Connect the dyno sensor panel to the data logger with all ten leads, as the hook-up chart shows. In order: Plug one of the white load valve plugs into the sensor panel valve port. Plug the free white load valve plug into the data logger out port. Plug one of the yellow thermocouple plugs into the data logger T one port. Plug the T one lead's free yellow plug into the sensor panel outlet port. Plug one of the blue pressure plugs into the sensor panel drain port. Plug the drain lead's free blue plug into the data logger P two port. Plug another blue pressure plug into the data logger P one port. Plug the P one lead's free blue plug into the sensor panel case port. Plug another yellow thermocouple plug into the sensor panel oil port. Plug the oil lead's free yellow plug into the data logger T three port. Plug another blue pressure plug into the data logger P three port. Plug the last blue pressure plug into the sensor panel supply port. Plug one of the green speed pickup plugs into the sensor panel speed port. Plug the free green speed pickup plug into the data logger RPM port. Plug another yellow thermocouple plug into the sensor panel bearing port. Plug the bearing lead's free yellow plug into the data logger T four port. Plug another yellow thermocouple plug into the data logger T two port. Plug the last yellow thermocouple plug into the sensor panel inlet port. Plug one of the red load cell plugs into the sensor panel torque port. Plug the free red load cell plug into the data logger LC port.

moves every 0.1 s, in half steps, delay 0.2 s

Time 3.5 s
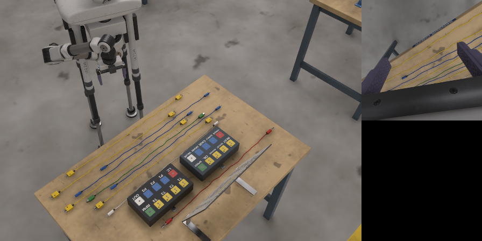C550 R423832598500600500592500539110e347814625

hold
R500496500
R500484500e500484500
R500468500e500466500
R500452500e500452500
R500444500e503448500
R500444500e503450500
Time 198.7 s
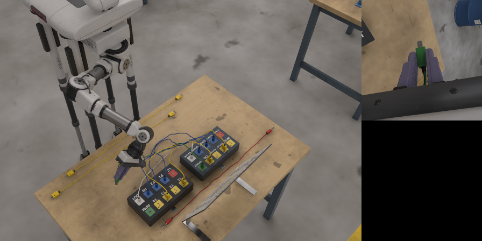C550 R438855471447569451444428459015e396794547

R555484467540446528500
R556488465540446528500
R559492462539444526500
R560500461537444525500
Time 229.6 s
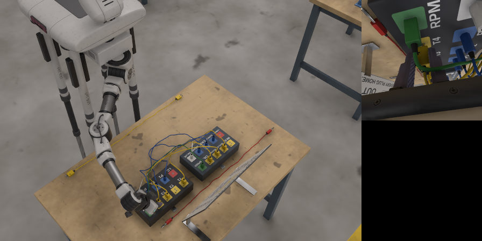C550 R482888460541581541430499572023e418833517

R500528500
R500522500
R500512500
R500504500
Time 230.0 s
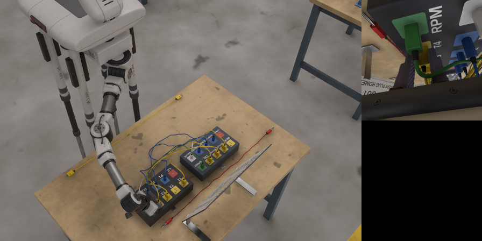C550 R482889460542581541430500572023e419834517

R500500500
R500496500
hold
hold
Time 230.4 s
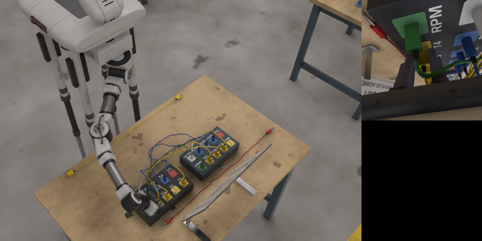C550 R482889460541581541430499572023e418834517

R499496501500500500516
hold
hold
hold
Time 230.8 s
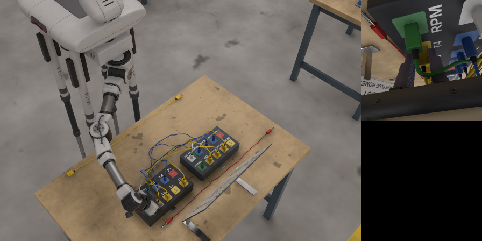C550 R482889460541582541430499572023e418834517

hold
hold
R497494497
R493480493
R487460487
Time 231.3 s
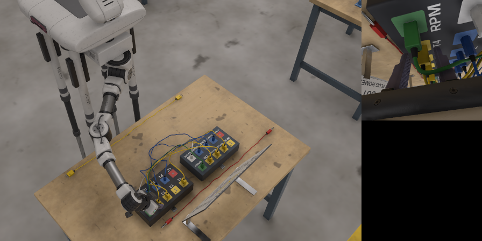C550 R482888460541582541430499572039e418833517

R481442482
R474424478
R464406477
R446406490500500503507
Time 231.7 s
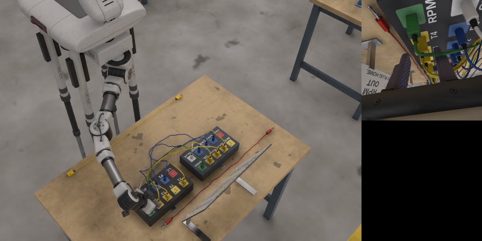C550 R479880457541582541430499572039e419830517

R420424520497502509500
R398452548492502520500
R387478568488504533500
R389498577484504543500
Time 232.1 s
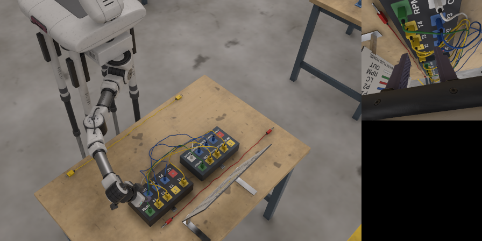C550 R467863458538584539431497572046e414820517

R394512578481506548500
R397516575475506551500
R396518572474508553500
R399520569471508553500e433442566
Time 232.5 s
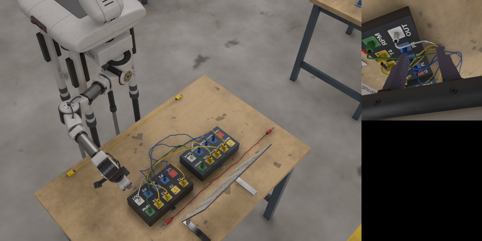C550 R447862470517594529435488575046e387811528

R401522568470508554500e447444563
R403524568467508554500e457444561
R403524565465508553500
R403526565464508549500e468464553
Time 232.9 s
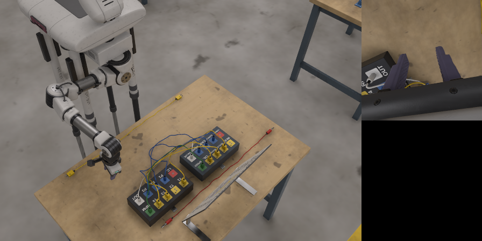C550 R425866486478597506446482582046e373800542

R403528565464508549500e463496544
R403534565464506546500
R403542562464504543500
R406550559465504539500
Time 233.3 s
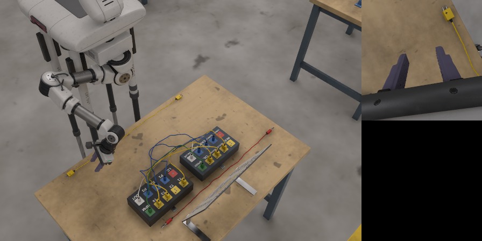C550 R405871499446583485456488589046e365793553

R412560551471502533500
R423566539479502524500
R438568524489500514500
R455562512494500506500
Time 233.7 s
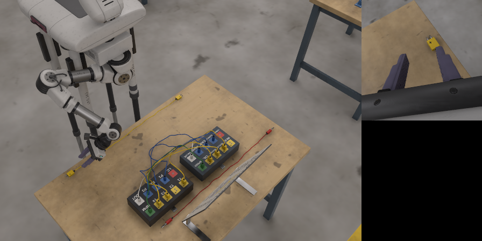C550 R387882510428562469459498591046e361794558

R470548502
R482530499
hold
R499504499
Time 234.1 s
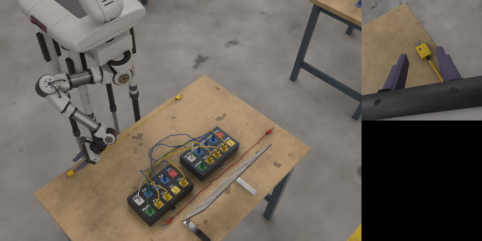C550 R378893513425557467460500591046e358801558

hold
hold
R493510496
R484522493
R474534489499500501500
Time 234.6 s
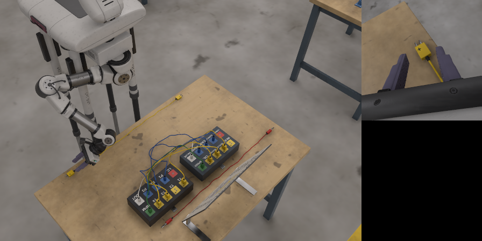C550 R378894512425557467459499591046e358802558

R470538488
R473536488
R477528489
R484518493499498499500
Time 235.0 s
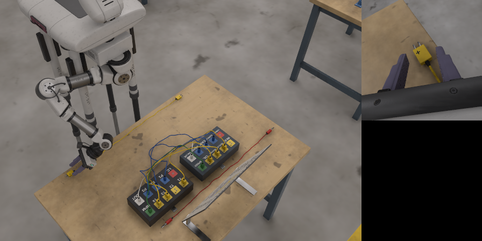C550 R373901510425557467459500591046e357806558

R489512495
R491508497
R494508497
hold
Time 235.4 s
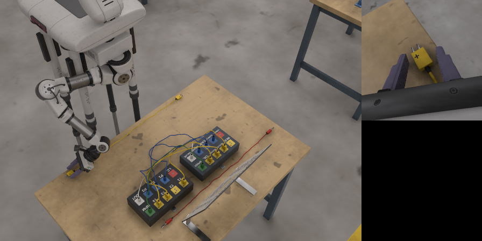C550 R370904509425557466459500591046e356808559

R499504499500500500460
R499504499501500499460
R499504499501500499460
R499504499499500499460
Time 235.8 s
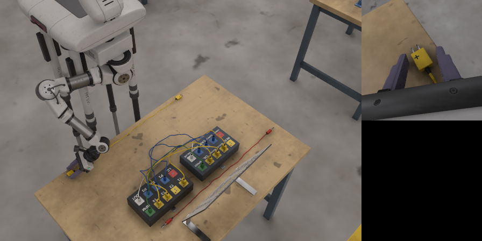C550 R369905509425557466459500591046e356808559

R500504497499500499471
R500504497500500500500
hold
hold
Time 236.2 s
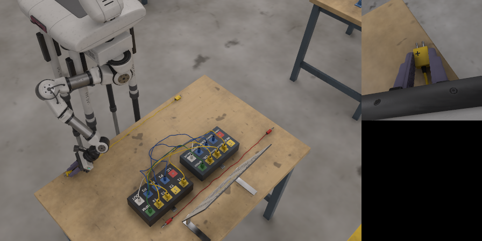C550 R369905509425557466459500591023e356808559

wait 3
R508484500
R520460503500500500500
R535436504
R550424501
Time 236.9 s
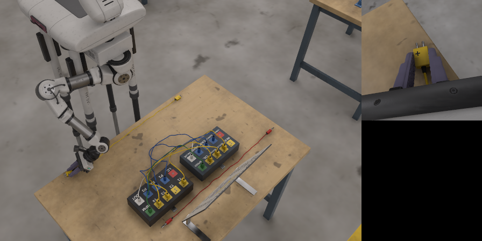C550 R370904509425557466459500591023e356808559

R569416492507500493500
R583412483514500486500e527440490
R596418479521500478500
R603426477525498474500
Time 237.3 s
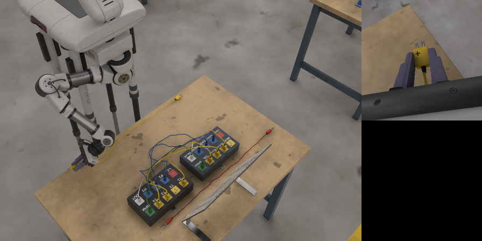C550 R379890509426558467459499591023e359799559

R609438474529498470500
R611444469529496467500
R615452467531496463500
R617458468530494460500
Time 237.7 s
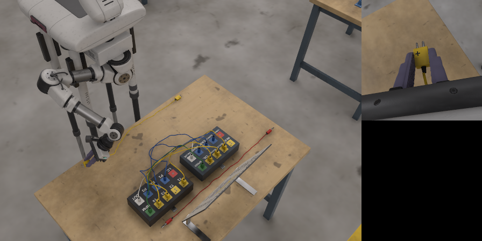C550 R399875504437574478458491590023e364791555

R618462467532494458500
R618468467532494458500
R620472466530494457500
R621474467528494457500
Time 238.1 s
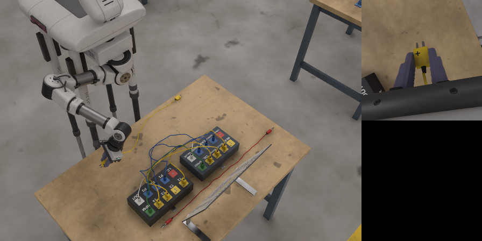C550 R422866498459591494451484586023e370793547

R623478466526492456500e550552443
R624480464525492454500e554558444
R625486463523494456500
R625488463522494457500
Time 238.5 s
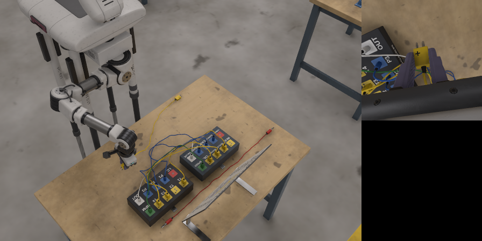C550 R446860491487598512443483580023e380801535

R627494461521494459500
R627498458518496459500
R627508458515496462500
R624516458512496467500
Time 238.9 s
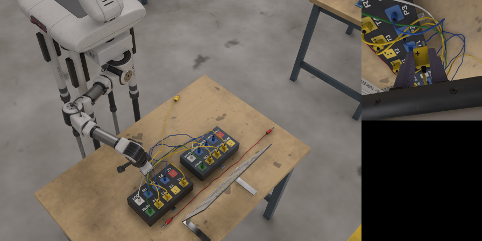C550 R469858485512596527435487575023e394811525

R617534460510498476500
R601550464507500482500
R572566472
R542574482
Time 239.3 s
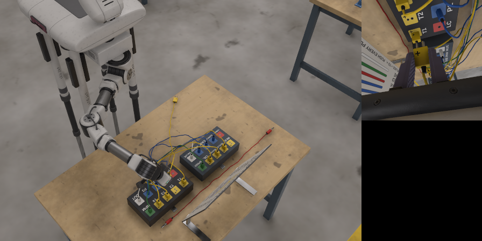C550 R496861475535586538431496572023e413820517

R515572493
R500566500
R483550514
R472536526
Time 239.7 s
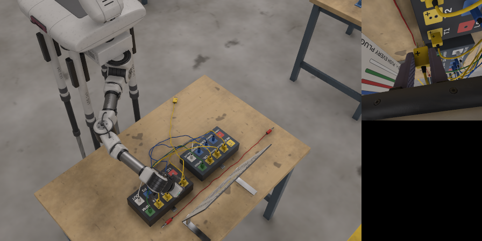C550 R507874472539583540430498572023e424828516

R469516529
R476504524
R486498514
hold
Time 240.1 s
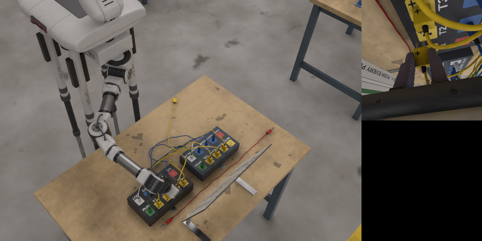C550 R503882476539584539431498572023e416832517

hold
hold
R503506503500500497500
R503512506501500496500
R501516504
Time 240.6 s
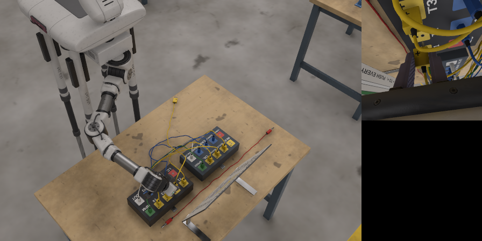C550 R501882478539584539431498572023e413832518

R501516501
R500520500
R500524500
R500526500
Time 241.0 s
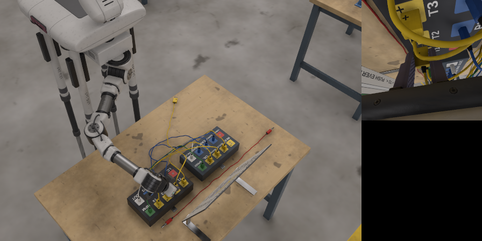C550 R501884478540583540431499572023e413834518

R499528499
R500532497
R499534499
R501532499
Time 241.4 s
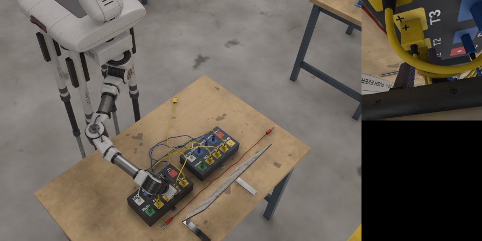C550 R501888479540582540431499572023e413836518

R500526500
R500516500
R500506500
R500500500
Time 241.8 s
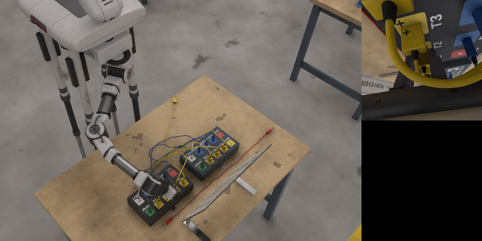C550 R501889479541582541430499572023e414837518

R500496500
hold
hold
hold
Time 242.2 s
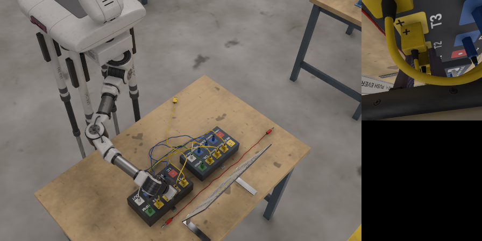C550 R501889479540582540431499572023e413837518

R499496499500500500516
hold
hold
hold
hold
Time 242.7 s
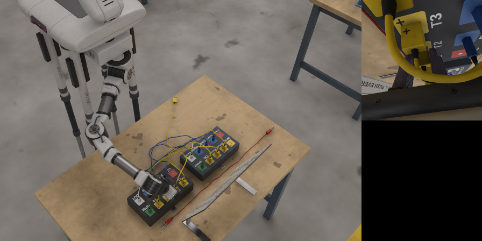C550 R501889479540583540431499572025e413837518

hold
R499494499
R494480494
R487462487
R481444482
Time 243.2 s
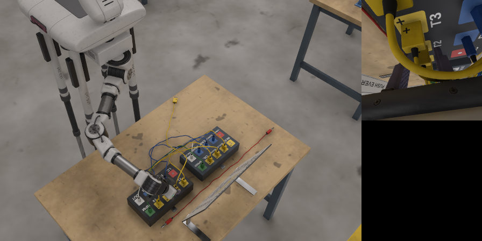C550 R501889478540583540431499572039e413836518

R476426479
R471410475
R464400482499496499507e493458499
R456398502497490497500
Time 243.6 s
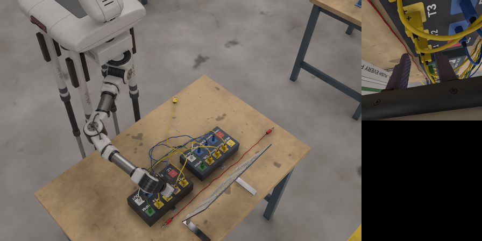C550 R498878475540583540431499572039e412831518

R454414528493478493500
R457440550488460486500
R463466561486446480500
R466482564486440478500
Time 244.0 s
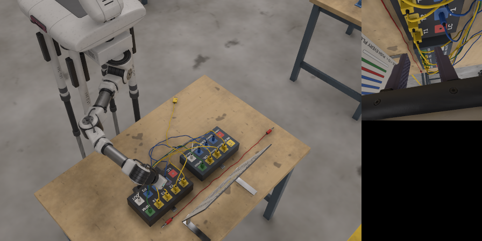C550 R490859475539583540426502567046e408823519

R470490560485440475500
R473496557487438473500e468512513
R475500554487438473500e472504512
R477502553488440472500e472494512
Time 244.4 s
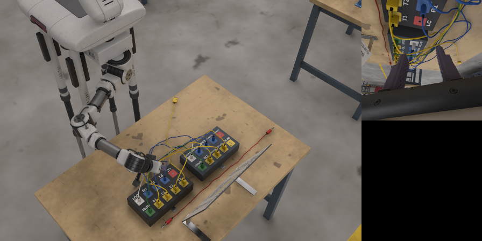C550 R483853487535582546408521533046e399824522

R478504551490440470500e472492512
R477506550490442470500e472490512
R480508547490442470500e479500510
R481506546490442468500e479498510
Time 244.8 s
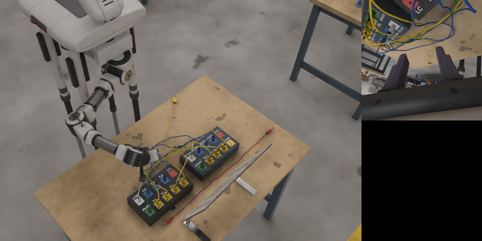C550 R478854498530580553409540491046e393824524

R481510546492442468500e480496509
R482510541492444468500
R484510537495450470500e485496507
R486512531497458475500e485496507
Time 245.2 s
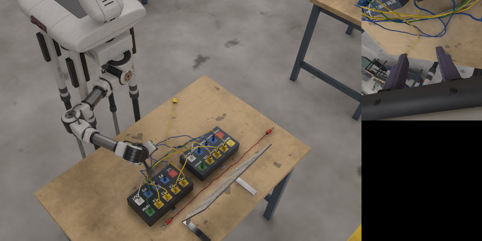C550 R475855506525578558427554458046e388823527

R489508523497470480500e489488503
R493504516497478486500e493494504
R494502509500486492500e494490500
hold
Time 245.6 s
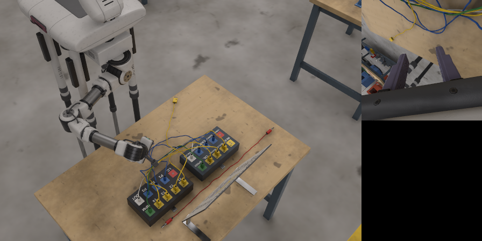C550 R471857513520575563456564437046e386823528

hold
hold
B499501500
B499505500
B498510500
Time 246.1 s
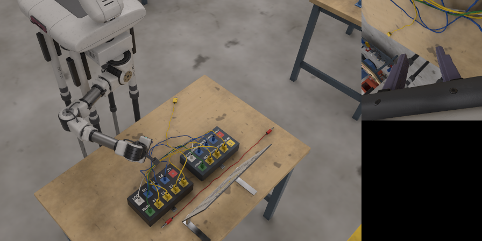C550 R471858515519574564465566433046e385822528

B497516500
B495521500
B494526500
B493530500
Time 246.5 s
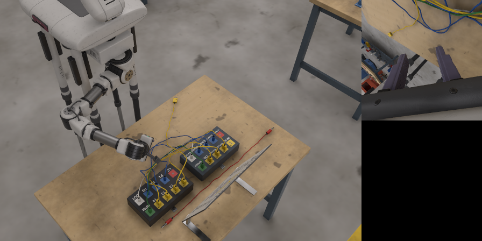C550 R473858518519574564465566434046e387822531

B492534500
B491538500
B491541500
B491543500
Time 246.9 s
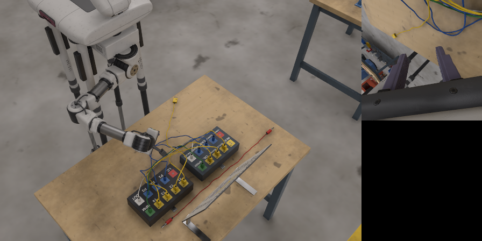C550 R479858528519574564465566434046e394822541

B490545500
B489546500
B489547500
B490546500
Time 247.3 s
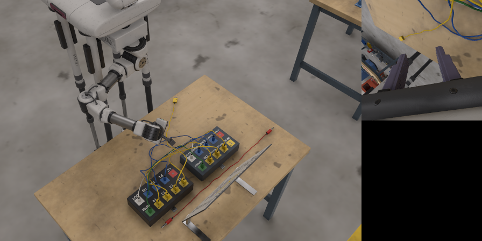C550 R489858542519574564465566434046e403822556

B490545500
B490544500
B490542500
B491539500
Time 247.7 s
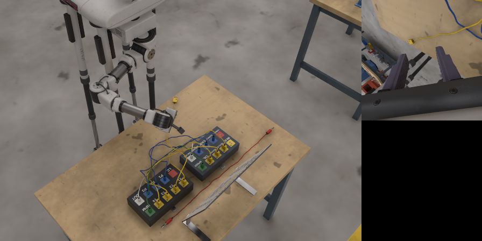C550 R499858558519574564465566433046e414822572

B492536500
B493532500
B494527500
B495522500
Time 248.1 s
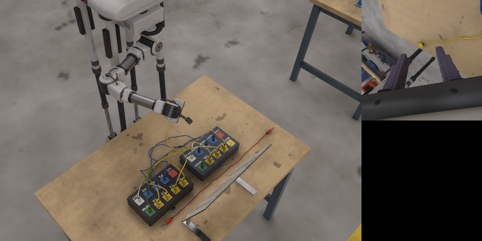C550 R508858572519575564465566433046e423822586

B496517500
B497512500
B499507500
hold
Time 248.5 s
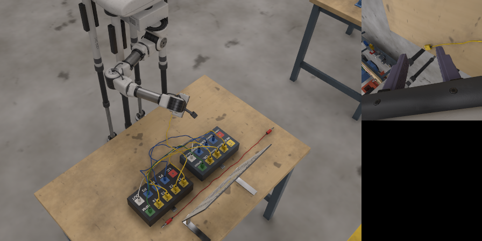C550 R513858580519575564465566433046e428822594

hold
hold
hold
hold
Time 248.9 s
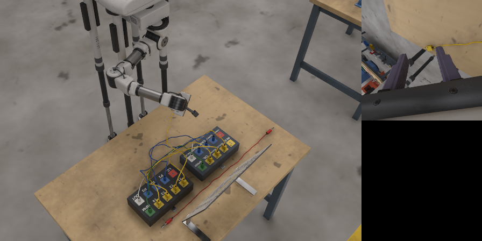C550 R514858582519574564465566434046e429822595

hold
hold
R493508518
R486516537500496497500
R480524550498484490500
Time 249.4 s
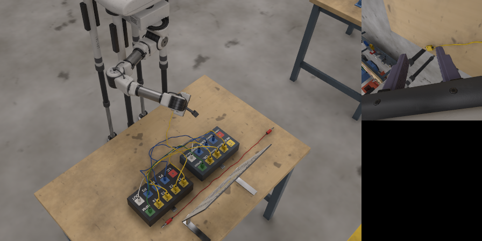C550 R514858582519574564465566434046e429822595

R478526554498470479500
R480530555497456469500e478532517
R481532554498448462500e483526514
R484532551498444459500e486512512
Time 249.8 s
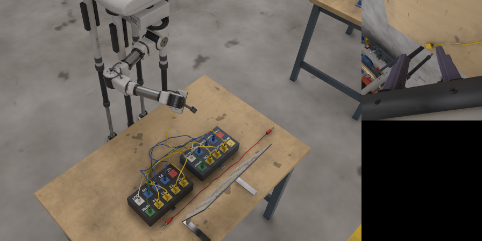C550 R511862591517574565477567430046e424827599

R487530545499444458500e492522509
R488530541501444456500e494514506
R488530538502446455500e494510506
R489530537504446456500e499502501
